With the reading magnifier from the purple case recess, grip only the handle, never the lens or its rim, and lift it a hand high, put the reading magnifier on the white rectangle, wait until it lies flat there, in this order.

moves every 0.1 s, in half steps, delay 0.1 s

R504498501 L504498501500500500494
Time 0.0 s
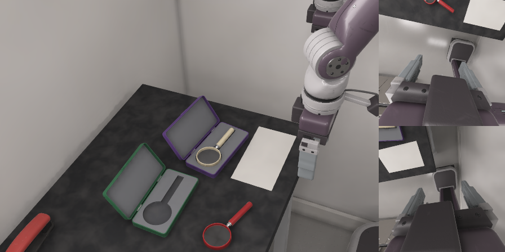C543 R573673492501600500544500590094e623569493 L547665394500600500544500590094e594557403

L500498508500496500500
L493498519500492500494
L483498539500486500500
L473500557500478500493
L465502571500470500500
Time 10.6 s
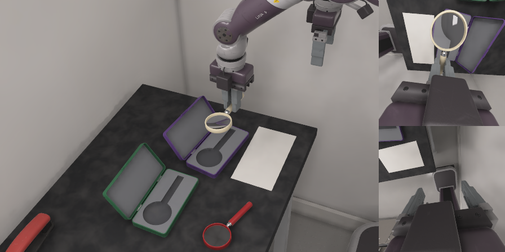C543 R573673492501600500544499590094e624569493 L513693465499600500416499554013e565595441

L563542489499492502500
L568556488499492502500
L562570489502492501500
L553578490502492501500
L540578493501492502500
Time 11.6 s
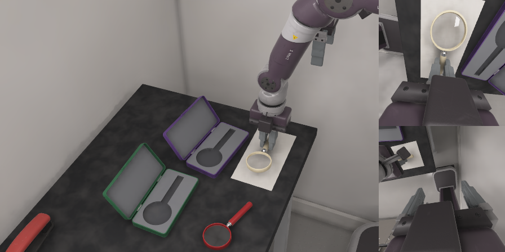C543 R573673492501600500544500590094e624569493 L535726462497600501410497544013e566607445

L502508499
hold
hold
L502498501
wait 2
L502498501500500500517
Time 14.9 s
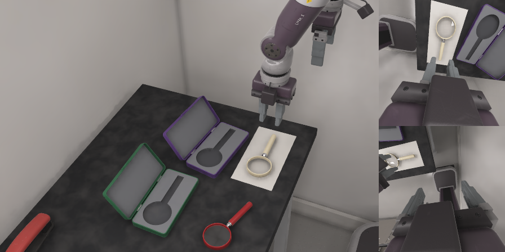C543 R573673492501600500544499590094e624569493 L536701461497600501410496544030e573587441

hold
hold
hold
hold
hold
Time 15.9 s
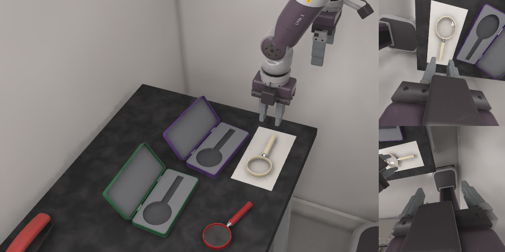C543 R573673492501600500544499590094e624569493 L536701461497600501410496544030e573587441

hold
hold
hold
hold
hold
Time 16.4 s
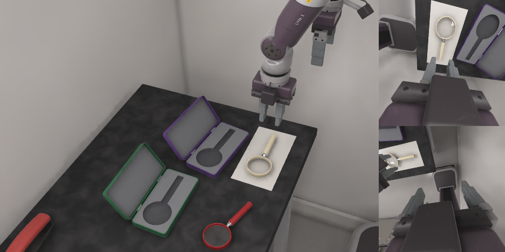C543 R573673492501600500544499590094e624569493 L536701461497600501410496544030e573587441

done
